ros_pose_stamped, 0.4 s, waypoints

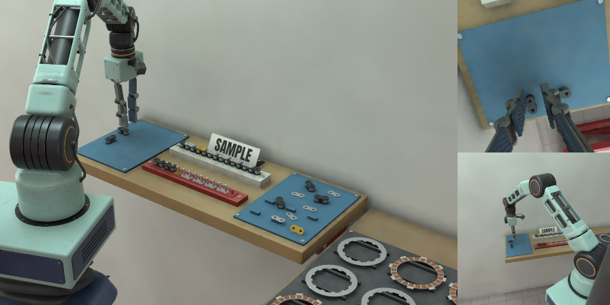R 620 77 952, -1 -1 -100, -94 34 1, 26. Base. Camera -1154 -693 1846, 85 23 -47, 26 -97 0
pose: {position: {x: 0.6199, y: 0.0766, z: 0.9519}, orientation: {x: 0.572, y: -0.820, z: 0.001, w: 0.006}}
gripper: {position: 0.0259}
base: {forward: 0.0000, left: 0.0000, turn_left: 0.000}

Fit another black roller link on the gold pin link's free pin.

pose: {position: {x: 0.6457, y: 0.1042, z: 0.9396}, orientation: {x: 0.572, y: -0.820, z: 0.002, w: 0.001}}
base: {forward: 0.0000, left: 0.0001, turn_left: 0.000}
